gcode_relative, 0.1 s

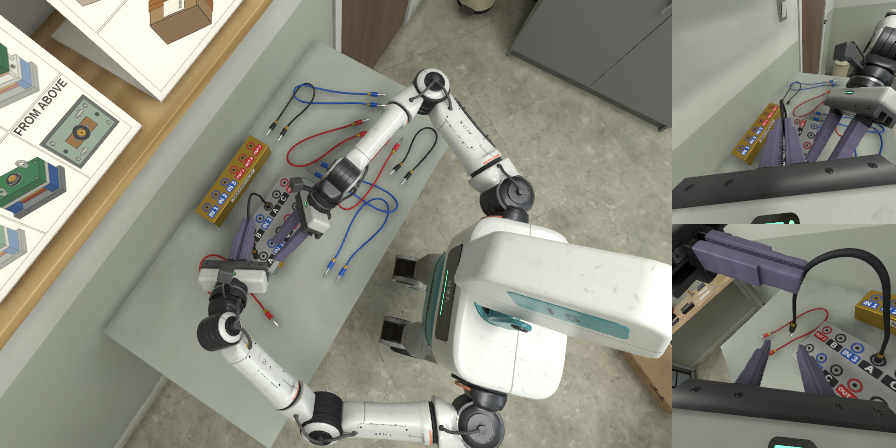R 548 -20 192, 48 65 -59, 39 -76 -52, 48. L 612 -43 285, 17 -85 -50, -98 -20 0, 5. Base. Camera 372 87 1085, 6 -22 -97, -97 -23 0

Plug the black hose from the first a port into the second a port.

T1 G91 G1 X13.3 Y3.0 Z-4.2 A0.6 B-2.4 C-0.8 S35.8
T2 G91 G1 X0.0 Y0.0 Z0.0 A0.0 B0.0 C0.0 S0.0
